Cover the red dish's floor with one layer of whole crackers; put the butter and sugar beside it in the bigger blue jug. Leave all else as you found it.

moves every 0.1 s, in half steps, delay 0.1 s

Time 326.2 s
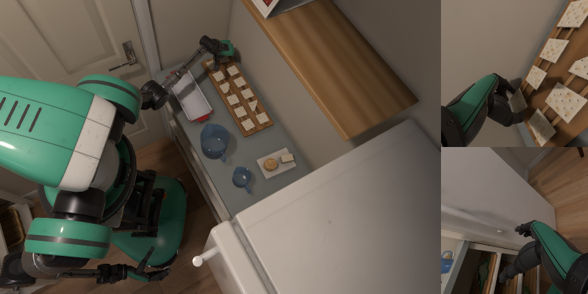C568 R461832249574512566559536428096t515488623i521606624m504606625r487607622l472604602e367749241 L526797486490592537403499477030t515485625i515423626m506456570r490459562l479460557e452759404

L441496449499552504500
L443498448499552504500
L441496449499552504500
L441498449499552502500
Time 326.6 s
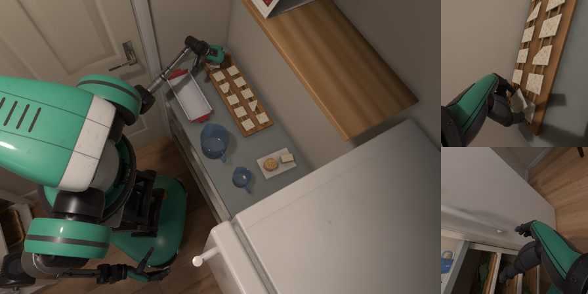C568 R461832249574512566559536428096t515488623i521606624m504606625r487607622l472604602e367750241 L514796475503592540401496516030t515485625i515423626m506456570r490459562l479460557e435765401

L441496449499552502500
L441498449499554504500
L441498449499554504500
L442498450499552504500
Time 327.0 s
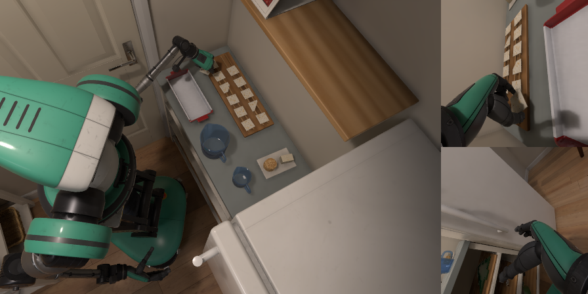C568 R461832249574512566559536428096t515488623i521606624m504606625r487607622l472604602e367749241 L504795465513592538412493546030t515485625i515423626m506456570r490459562l479460557e425765401

L442496450499552504500
L442496450499552504500e460494497
L444498450499552504500
L447502455499548504500
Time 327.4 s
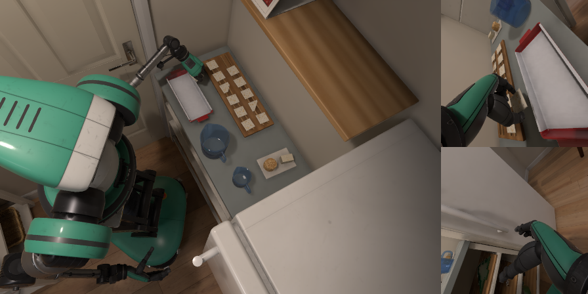C568 R461832249574512566559536428096t515488623i521606624m504606625r487607622l472604602e367750241 L491795454524592531437490577030t515485625i515423626m506456570r490459562l479460557e414764400

L463516467499536502500
L477528480499522502500
L491524490
L497510497
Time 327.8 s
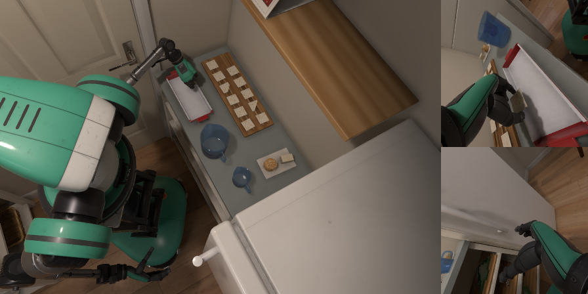C568 R461832249574512566559536428096t515488623i521606624m504606625r487607622l472604602e367750241 L486798449528592527451489587030t515485625i515423626m506456570r490459562l479460557e410763399

L500502500498500501500
hold
hold
L500512500
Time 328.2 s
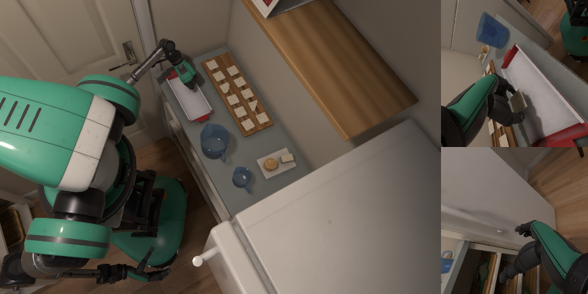C568 R461832249574512566559536428096t515488623i521606624m504606625r487607622l472604602e367750241 L486799449527593526452490587030t515485625i515423626m506456570r490459562l479460557e410763399

L501526498500502500500
L501534498
L499532498
L499522498
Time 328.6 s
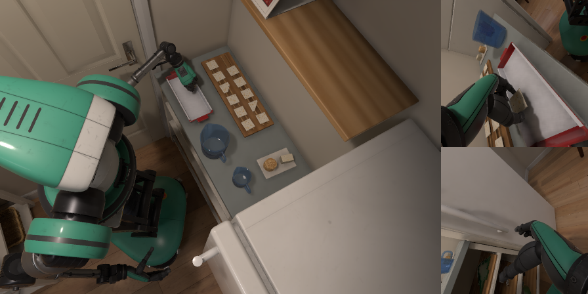C568 R461832249574512566559536428096t515488623i521606624m504606625r487607622l472604602e367750241 L486804449528593526453490587030t515485625i515423626m506456570r490459562l479460557e410763398

hold
hold
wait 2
L500502500t499499500i500502500
L500506500500502500500t499500500i500501500
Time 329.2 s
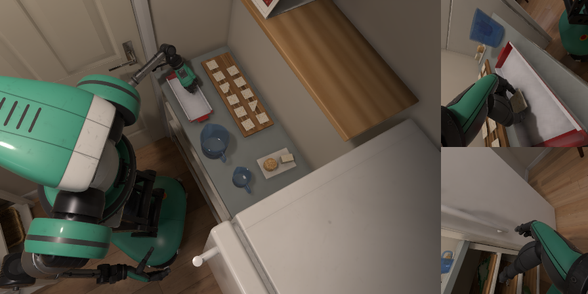C568 R461832249574512566559536428096t515488623i521606624m504606625r487607622l472604602e367750241 L486806448528593526453490587031t515485625i515423626m506456570r490459562l479460557e410764398

Lt500501500i500499500
L501502502502500499500t501502500i500498500
L499496502510500505500t501502500i500497500
L495492506520500511500t500503500i500497500
